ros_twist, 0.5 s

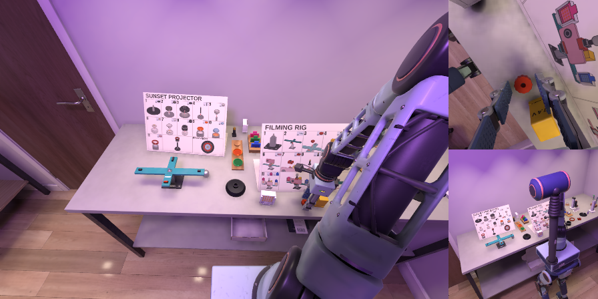R 357 -201 29, 1 0 -100, 96 -28 1, 43. Base. Head 0 46. Camera 1 135 695, 70 0 -72, 0 -100 0

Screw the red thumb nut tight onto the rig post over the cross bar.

twist: {linear: {x: 0.001, y: 0.001, z: -0.008}, angular: {x: 0.00, y: 0.01, z: 0.00}}
gripper: {position: 0.003}
cmd_vel: {linear: {x: 0.000, y: 0.000}, angular: {z: 0.000}}
head: {pan: 0.00, tilt: 0.00}
